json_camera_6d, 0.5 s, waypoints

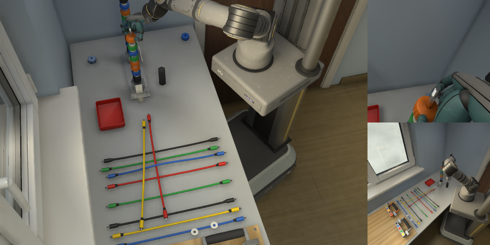R -189 -300 1486, -24 79 57, -82 -48 32, 17, tips 14 18 91, 14 59 92, 5 38 53. Base. Camera 1344, 0 -57 -82
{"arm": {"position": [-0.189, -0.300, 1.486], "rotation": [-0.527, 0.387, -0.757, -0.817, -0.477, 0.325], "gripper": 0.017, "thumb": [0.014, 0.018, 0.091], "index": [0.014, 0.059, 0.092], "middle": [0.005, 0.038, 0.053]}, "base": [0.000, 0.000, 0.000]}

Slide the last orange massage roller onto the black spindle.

{"arm": {"position": [-0.189, -0.293, 1.496], "rotation": [-0.527, 0.387, -0.757, -0.817, -0.478, 0.324], "gripper": 0.022, "thumb": [0.014, 0.014, 0.091], "index": [0.014, 0.061, 0.093], "middle": [0.005, 0.037, 0.054]}, "base": [0.000, 0.000, 0.000]}
